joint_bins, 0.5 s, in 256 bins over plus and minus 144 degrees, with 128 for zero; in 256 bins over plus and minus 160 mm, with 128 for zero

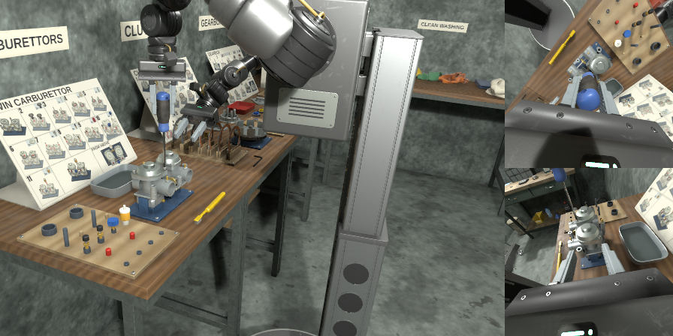R joints 62 59 -98 120 -12 8 -126, 417 -129 1008, 13 90 -42, 99 -15 0, 48. L joints 124 2 -117 117 -54 22 -44, 410 44 1135, -2 4 -100, 92 40 0, 33. Torso joints 851. Base. Camera -19 987 1428, 18 -90 -40, -97 -23 6

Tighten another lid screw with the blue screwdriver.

128 128 128 128 128 128 128 110 131 127 125 129 132 126 76 0 128 128 128 128
